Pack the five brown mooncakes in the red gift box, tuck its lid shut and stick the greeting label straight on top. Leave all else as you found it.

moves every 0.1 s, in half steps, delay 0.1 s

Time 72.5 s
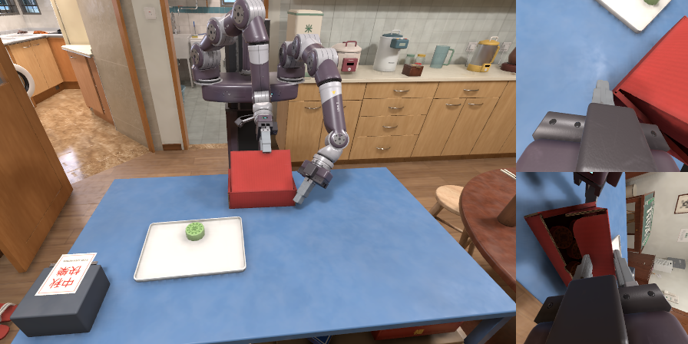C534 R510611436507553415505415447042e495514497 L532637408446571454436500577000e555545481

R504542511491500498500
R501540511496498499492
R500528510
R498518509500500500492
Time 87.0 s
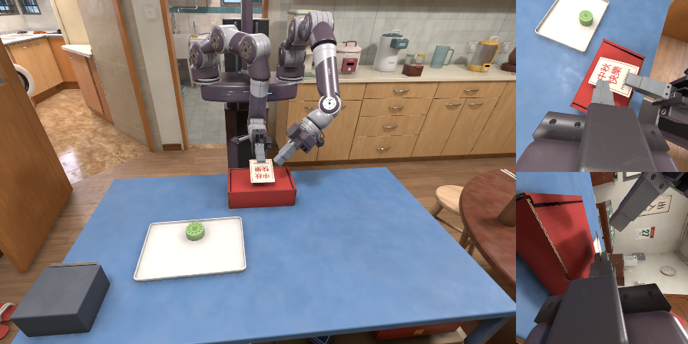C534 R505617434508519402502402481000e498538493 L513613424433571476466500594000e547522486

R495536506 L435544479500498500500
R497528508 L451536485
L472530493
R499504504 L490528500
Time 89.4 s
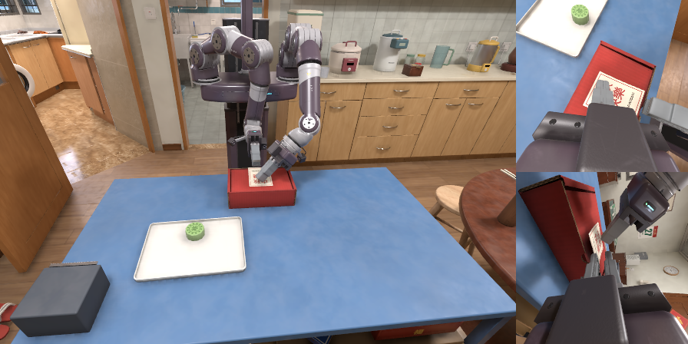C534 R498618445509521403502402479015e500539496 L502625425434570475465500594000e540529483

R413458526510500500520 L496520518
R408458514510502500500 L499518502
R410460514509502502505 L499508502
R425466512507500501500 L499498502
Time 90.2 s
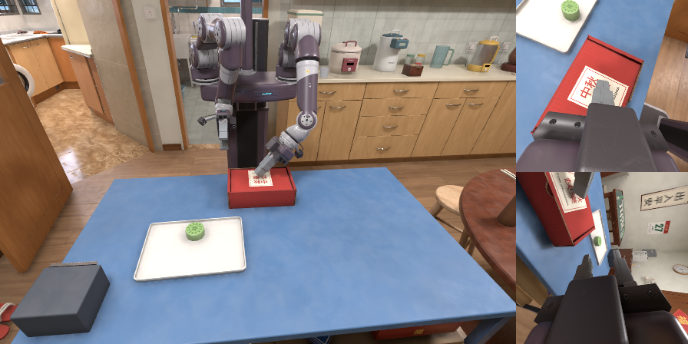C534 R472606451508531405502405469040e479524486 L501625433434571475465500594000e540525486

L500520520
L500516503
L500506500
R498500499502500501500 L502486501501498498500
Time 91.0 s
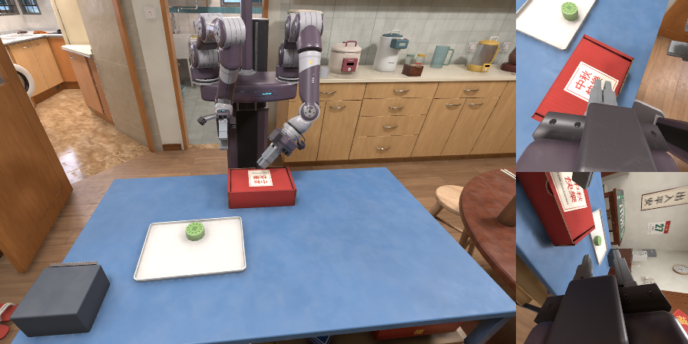C534 R472606450508531405503405469040e479524487 L507616435435571472460500592020e543516490

L587436509500484500513
L589440509500482500500
L587442509501482498507
L572450508501486498500
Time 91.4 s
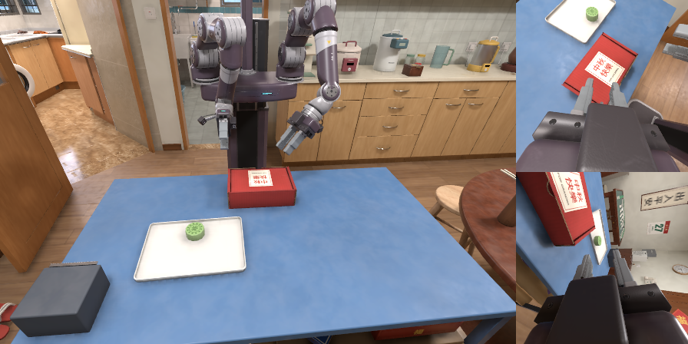C534 R472606451508531405503405469040e479524487 L526603437439571464449500586040e552505498

L556460506500490500500
L532476505500494500500
hold
hold
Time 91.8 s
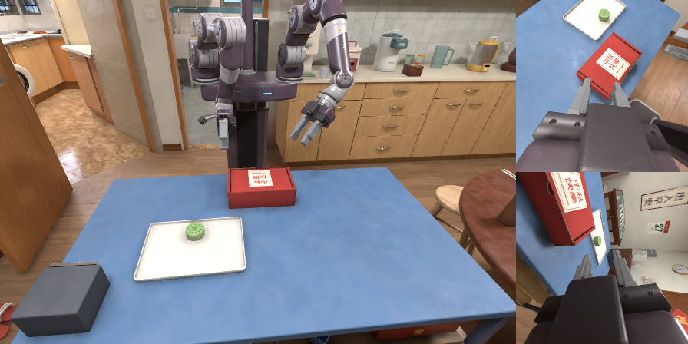C534 R472606451508531405503405469040e479524487 L533598438441571461445500583040e556501502

hold
hold
hold
hold
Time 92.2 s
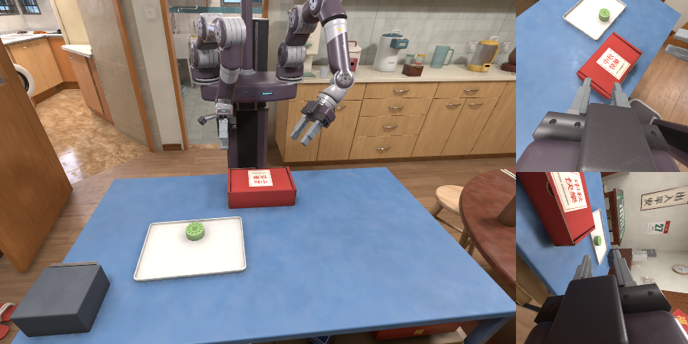C534 R472606451508531405503405469040e479524487 L533598438441571461445500583040e556501502

hold
hold
hold
hold
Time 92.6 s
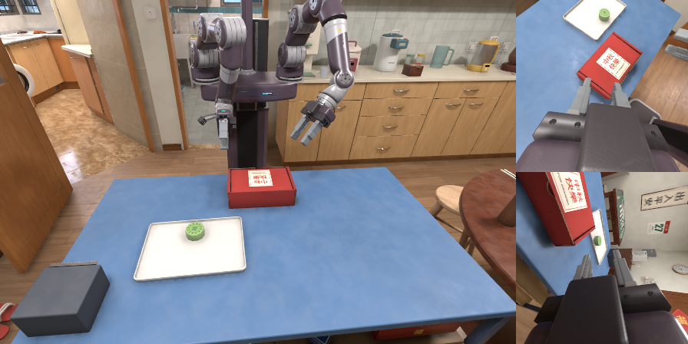C534 R472606451508531405503405469040e479524487 L533598438441571461445500583040e556501502

done
